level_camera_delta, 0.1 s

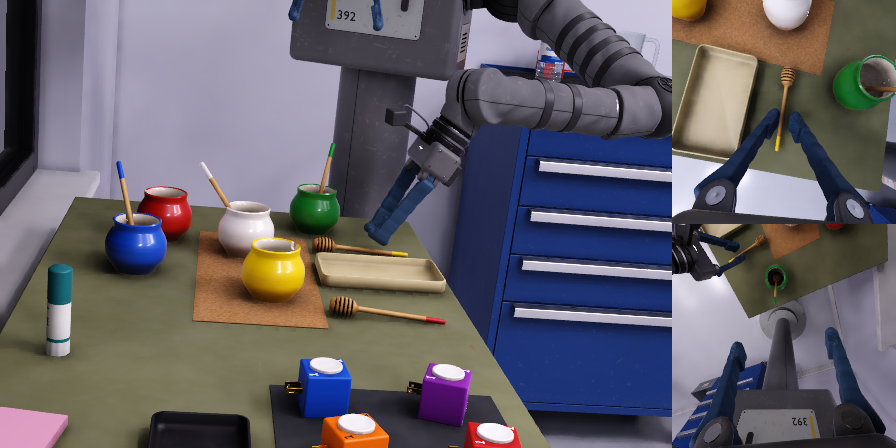R 13 119 1649, 0 100 1, -99 0 11, 124. L 111 413 1440, -49 87 -8, -18 -1 98, 15. Camera 452, 3 27 96, 99 -11 0

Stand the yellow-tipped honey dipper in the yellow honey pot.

R500500500 L500519500500500500500
